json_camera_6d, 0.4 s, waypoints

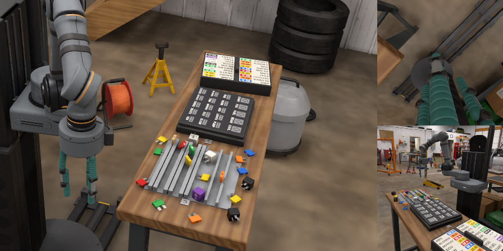R -261 159 1203, -11 82 56, -29 51 -81, 59. Base. Camera 927, 11 -83 -55
{"arm": {"position": [-0.261, 0.159, 1.203], "rotation": [0.951, 0.252, -0.180, -0.289, 0.511, -0.809], "gripper": 0.059}, "base": [0.000, 0.000, 0.000]}

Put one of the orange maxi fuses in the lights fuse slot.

{"arm": {"position": [-0.103, 0.188, 1.238], "rotation": [0.900, 0.318, -0.300, -0.424, 0.471, -0.774], "gripper": 0.045}, "base": [0.000, 0.000, 0.000]}
